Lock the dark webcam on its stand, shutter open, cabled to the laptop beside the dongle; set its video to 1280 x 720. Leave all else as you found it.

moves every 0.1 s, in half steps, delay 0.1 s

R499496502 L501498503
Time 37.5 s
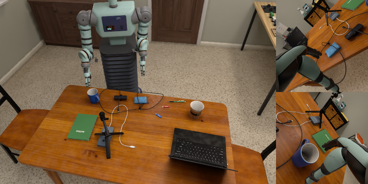C544 R402748541500600500505500400080t513490603i518589604m503590605e386744624 L501746569500600500496500600081t513510603i518411604m503410605e498746650

R489496506e483500503
R471496511e457498506
R455494516e437496512 L499496502
R444494520e441496517
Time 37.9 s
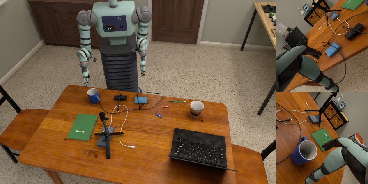C544 R395748543500600500505500400080t513490603i518589604m503590605e377743625 L501746569500600500496500600081t513510603i518411604m503410605e498746650

R457494515
R481496507
hold
hold
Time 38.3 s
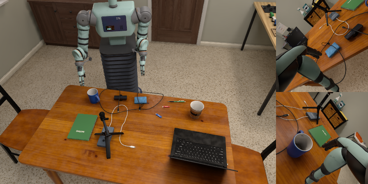C544 R391748544500600500505500400080t513490603i518589604m503590605e373743627 L501746569500600500496500600081t513510603i518411604m503410605e498746650

hold
hold
hold
R500494504
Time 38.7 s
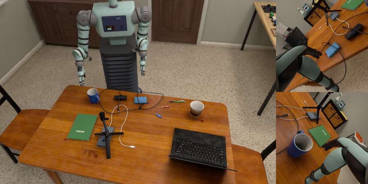C544 R391748544500600500504500400080t513490603i518589604m503590605e373743627 L501746569500600500496500600081t513510603i518411604m503410605e498746650

hold
hold
hold
B501499496
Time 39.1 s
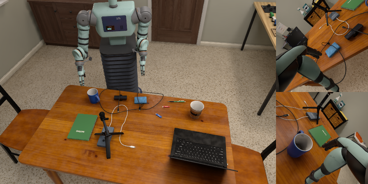C544 R391747545500600500505500400080t513490603i518589604m503590605e373743627 L501746569500600500496500600081t513510603i518411604m503410605e498746650

B503497484
B506494468
B509491454
B511488444
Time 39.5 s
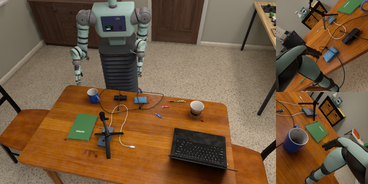C544 R379747548500600500496500400080t513490603i518589604m503590605e368743631 L491746562500600500505500600081t513510603i518411604m503410605e495746643

B512486435
B512485431
B512485431
B512486434
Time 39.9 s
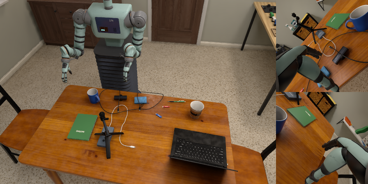C544 R352747559500600500475500403080t513490603i518589604m503590605e359743643 L464746550500600500525499597081t513510603i518411604m503410605e485746628

B511488442
B509491453
B506493466
B503496481
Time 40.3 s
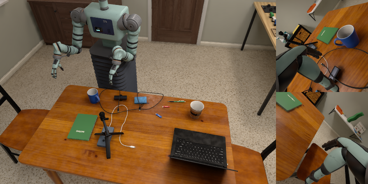C544 R333748570500600500461500408080t513490603i518589604m503590605e354743652 L443746544501600500540499592081t513510603i518411604m503410605e476746619

hold
hold
hold
hold
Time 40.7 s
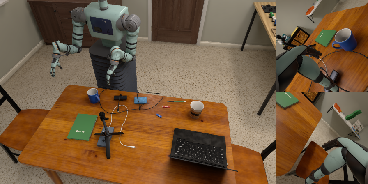C544 R334747571500600500460500408080t513490603i518589604m503590605e354743653 L443746545500600500540500592081t513510603i518411604m503410605e475746619

hold
hold
hold
hold
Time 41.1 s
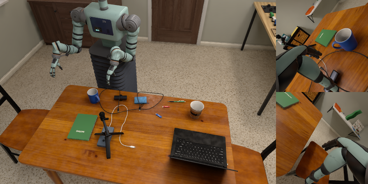C544 R333747571500600500460500408080t513490603i518589604m503590605e354743653 L443746544500600500540500592081t513510603i518411604m503410605e475746618

hold
hold
Lm500501500
Li498500500m500513500
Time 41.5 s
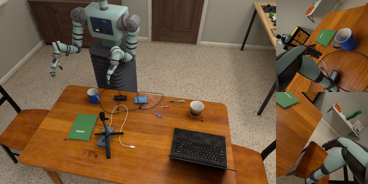C544 R333747571500600500460500408080t513490603i518589604m503590605e354743653 L443746544500600500540500592081t513510603i518411604m503411605e476746618

Li497500500m500540488
Li496500500m501546471
Li497500500m502535461
Lm502515469
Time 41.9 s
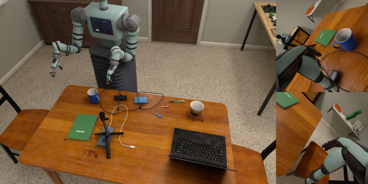C544 R333747571500600500460500408080t513490603i518589604m503590605e354743653 L443746544500600500540500592063t513510603i514411604m504459578e476746618

Li499500500
hold
hold
Rm500499500
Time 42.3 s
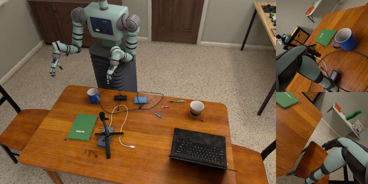C544 R333747571500600500460500408080t513490603i518589604m503590605e354743653 L443746544500600500540500592061t513510603i513411604m505463563e476746618

Ri498500500m500487500
Ri497500500m500460488
Ri496500500m501454471
Ri497500500m502465461
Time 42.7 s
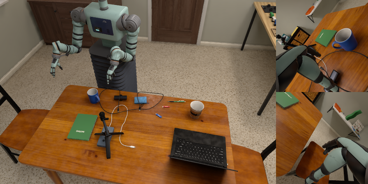C544 R333747571500600500460500408068t513490603i515589604m503552593e354743653 L443746544500600500540500592061t513510603i513411604m505463563e476746618

Rm502485469
hold
hold
hold
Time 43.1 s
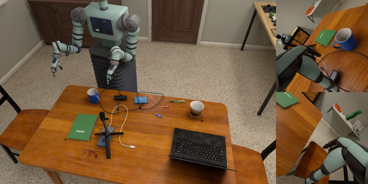C544 R333747571500600500460500408061t513490603i513589604m505537563e354743653 L443746544500600500540500592061t513510603i513411604m505463563e476746618

R509494500492496498500t500502501i500498501 L503502495500490500500t500498501i500503501e511502492
R519492498481490498500t500510503i500491503m500500498 L506506487500478500500t500492502i500508502m500500499e523504484
R527492495475486497500t500504501i500496501m499500500 L507508481500470500500t500499500i500501500m499500500e526504477
R531492495471484495500t500509502i500492502m500500499 L508510479500466500500t500489502i500510502m500500498e526502473
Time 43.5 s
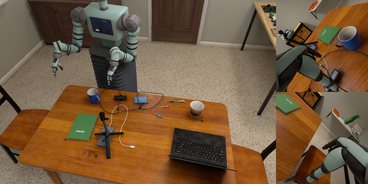C544 R338746569503599486468488406051t513495605i513582606m505537562e354744658 L444748541501600501523499597055t513507604i513416605m505463562e479746615

R531492495469482494500t500520502i500481502m500500498 L508510477499464502500t500499500i499500500m500500501e525502470
R531492495469482494500t500502500i499500499m500500501 L509510476499464502500t500496501i500507501m501500500e519500469
R531492495467482495500t500496498i499507498 L508512477500464500500t500488502i500515501m500500498e513498468
R531492495467484495500t500494497i500509497 L508510477500464500500t500499499i500501496m500500501e508498468
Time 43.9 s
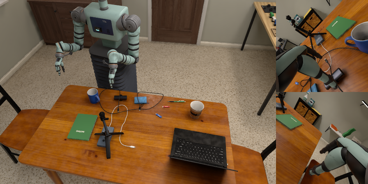C544 R344745567509594467478469407040t513502606i513573608m505537562e356744668 L445751536500600501499499600043t513500606i513425607m506463561e483747609

R531492495469484494500t500498499i500501498 L508510477498464499500i500496496m500500501e504498469
R532492493469482494500t500503499i500497498 L507510477498464499500t500505496i500494494e499496469
R530492492467482495500t500505500i500500499 L507510477500462500500t500499494e497494468
R530492492467482495500i500497500 L508510477500462500500t500492500i500506501m500500499e485496475
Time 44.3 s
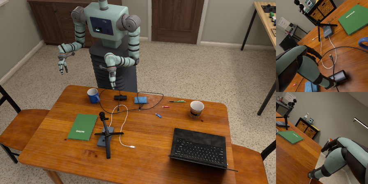C544 R351743565517583447488449415040t513503604i513574605m505537563e357743675 L447754531500600501470500596044t513499603i513423601m506463562e483746602

R532492493468482494500t500505500i500495500 L508510477500464500500t500501499i500501498m499500500e471498486
R532492493468482494500t500507500 L507510477500464500500t500499495i500503494
R532490493467482495500t500504500i500496500 L507510477498464499500t500499493
R534488489467482495500t500505500i500495500e398454505 L508510477498464499500t499497493i500503494e472492485
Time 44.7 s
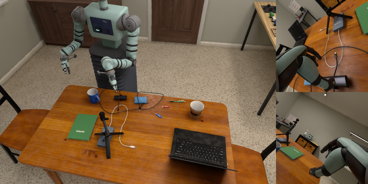C544 R358742562528568432497430429031t513510605i513569605m505537563e349740680 L448757525500600501445500584038t513496598i513427596m505463562e476745599

R535490488469484494500i500495500e321402471 L508510479500468500500t500497494i500503496e484492477
R523498493476488495500t500504500i500495500e312376443 L507510481500470500500t500495498i500502500m501500500e490492475
R512500499478488496500t500504500i500495500e375398432 L507508481498470499500t501490500i501509499m501500498e489492473
R520492494473484496500t500504500i500495500 L508508477497466501500t500498498i500502498m501500500e487490472
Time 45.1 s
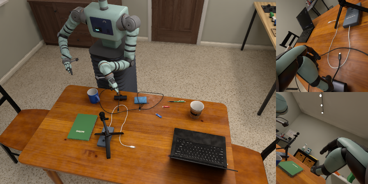C544 R363741560537552423501417444024t513514605i513563606m505537563e318720671 L449760520501600500426500568030t513490594i513432594m505463562e472743593

R533488491469480494500t500508500i500494500 L510510478499464502500t500499496i500501497m500500501e484488468
R538490489469478494500t500504500i500494500 L510510478500464500500i500499499e483486466
R540490486472476494500t500504500 L509510476500464500500t500498498i500503500e480484468
R542490480477472492500t500503500 L509510476500464500500t500496500i500502500e477482469
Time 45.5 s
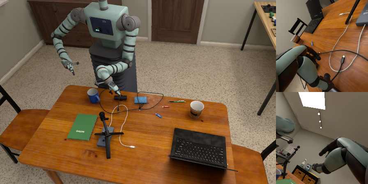C544 R372739557554530421504406467014t513520605i513556606m505537563e315718658 L452763514500600500409500541026t513488590i513435592m505463563e468740586

R544490477482470492500t500510498i501490497m500500498 L508510477500464500500t500492499i501507498m500500498e480482466
R545490475483470494500t500501500i500499500m500500499 L507512477500464500500t500499500i500502500m500500499e484480464
R547488476483468494500t500501500 L509510476498464499500t501498500i501504500m500501500e482478463
R547488476484468492500t500498501m500500501 L508510477497464501500i500502501m500500501e479476464
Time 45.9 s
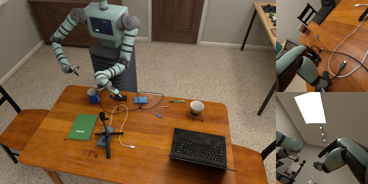C544 R383737552573516433505402481009t513523604i513554605m505537562e318718642 L453766509500600500401500514020t514484590i514439591m505464562e464736579

R548490474486470493500 L507518481499466502500t500497500i500504500
R548488474486470493500 L508532484500474500500t500496500
R544488477485470495500 L505542489500484500500t500496499i501504499m500500499
R541490479486474496500 L504542497t501491498i502508497m500500497e500494491
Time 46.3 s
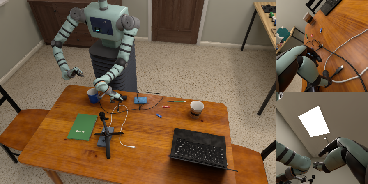C544 R392735547585506448503400492010t513523605i513555606m505537562e326719625 L454773505500600501400500498015t514480590i514443591m505463562e462731573

R535490481489478495500 L504532502497498501500t500499500i500499500m499500500e497500501
R526492486491484496500 L501514503t500501501m500500501
R517494492495490497500 L501502503i499496502
R508494497
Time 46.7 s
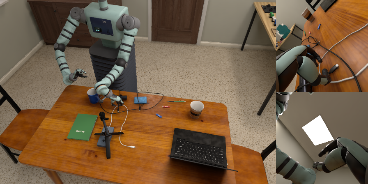C544 R398734544592500460500400499010t513523605i513555606m505537562e334719616 L454778505500600500400500497013t514479590i514442591m505463562e461732573

R504496502
R501498503500500500500
hold
hold
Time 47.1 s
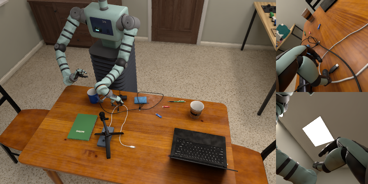C544 R398733544592500461500400499010t513523605i513555606m505537562e335719616 L454778505500600500400500497014t514479591i514442592m505463562e461732573

hold
L501496503
L501494503
L501494503
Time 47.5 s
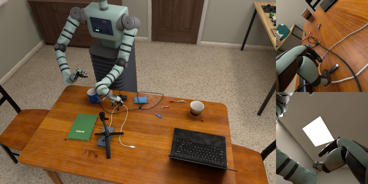C544 R398733544592500460500400499010t513523605i513555606m505537562e335719616 L454778505500600500400500497014t514479591i514442592m505463562e461732573

hold
hold
L499512502
L500526500500498500500t500499500
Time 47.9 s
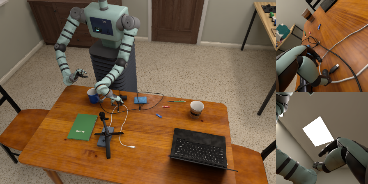C544 R398733544592500460500400499010t513523605i513555606m505537562e335719616 L454779505500600500400500497014t514479591i514442592m505463562e461732573

L503532499i500501500
L502530501500498500500
L499526502
L500520500
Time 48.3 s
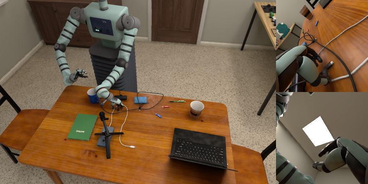C544 R398733544592500460500400499010t513523605i513555606m505537562e335719616 L454787505501600500400501495012t514478591i514443592m505463562e462730571

L502508501
hold
hold
L501498503
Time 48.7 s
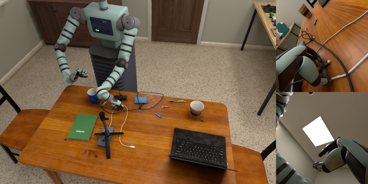C544 R398733544592500460500400499010t513523605i513555606m505537562e335719616 L454788505500600500400500495012t514478591i514443592m505463562e463730570

L501500503
L501500503
L500502500
L502502501
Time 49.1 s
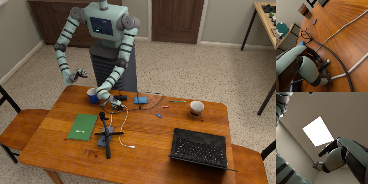C544 R398733544592500460500400499010t513523605i513555606m505537562e335719616 L454789505500600500400500495012t514478591i514443591m505463562e463730570

L501502503
L501504503
L501506503
L501496503
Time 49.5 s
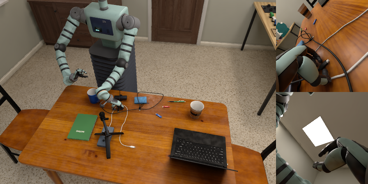C544 R398733544592500460500400500010t513523605i513555606m505537562e335719616 L454789505500600500400500495012t514478590i515444591m505463562e463730569

Li500499501
hold
L501498503
hold
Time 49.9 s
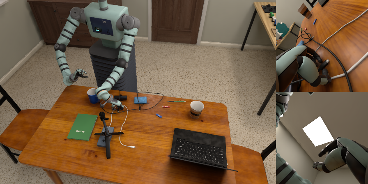C544 R398733544592500460500400499010t513523605i513555606m505537562e335719616 L454789505500600500400500495012t514478591i515443591m505463562e463730570

Li499499501
Lt501497500i500503501
Lt500495500i500504501
Lt501495500i501505500
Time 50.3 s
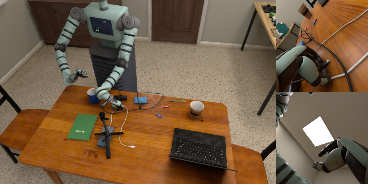C544 R398733544592500460500400499010t513523605i513555606m505537562e335719616 L454789505500600500400500495009t514476591i515445592m505463562e463730570

Lt500497500i500505500
Li500505500
Lt500499500i500505500
L501500503t500498500i501505500
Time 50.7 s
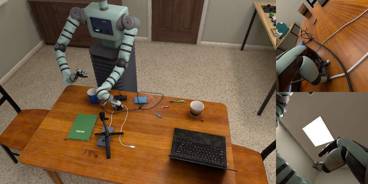C544 R398733544592500460500400499010t513523605i513555606m505537562e335719616 L454789505500600500400500495003t515473591i515451592m505463562e463730570

Lt500502500i500501500
Lt500499499i500502499m500500499
Lt500497498i500503498m500500497
hold
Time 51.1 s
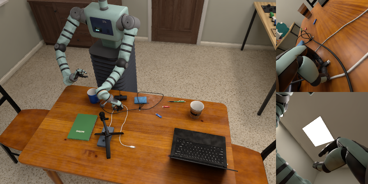C544 R398733544592500460500400499010t513523605i513555606m505537562e335719616 L454789505500600500400500495003t514473590i515452591m505463561e463730570

Lt501496498i501504498m500500497
Lm500500497
hold
Lm500500497
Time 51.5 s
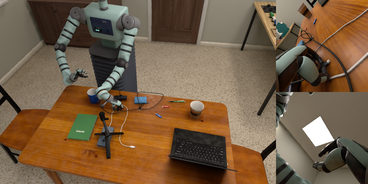C544 R398733544592500460500400499010t513523605i513555606m505537562e335719616 L454789505500600500400500495002t515472590i516452591m505463557e463730570

hold
hold
R502496501 L499490502m500500498
R504496500 L501482503
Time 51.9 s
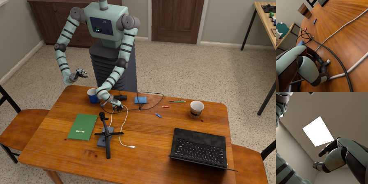C544 R398733544592500460500400499010t513523605i513555606m505537562e335719616 L454789505500600500400500495002t515472590i516452591m506463555e462730570

R506498501 L502478501
R506498501 L502474501i501505498m500499499
R506496501 L501458503
R507496499 L501442503
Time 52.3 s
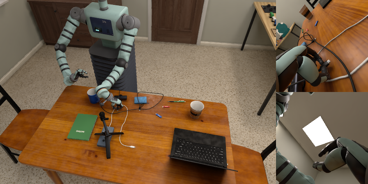C544 R399733543592500460500400499010t513523605i513555606m505537562e336719615 L454783505500600500400500495003t515473590i516453591m506462553e461731572

R507496499 L497434505500506500500e493502506
R507496499 L494436508500512500500e502504505
R509496500 L490452511501520498500t500495499e507508510
R509498500 L487468514501528498500
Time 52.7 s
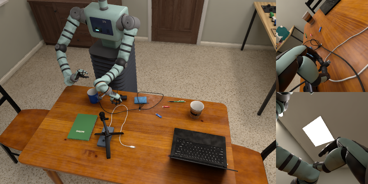C544 R401733543592500460500400499010t513523605i513555606m505537562e337719614 L453770506500600500400500504002t515473590i516454591m506462553e461733575

R509498500 L485476517500532500500
R509496500 L483478517500532500500
R509496500 L486480516502530501500
R510498498 L486478516502530501500e508510515
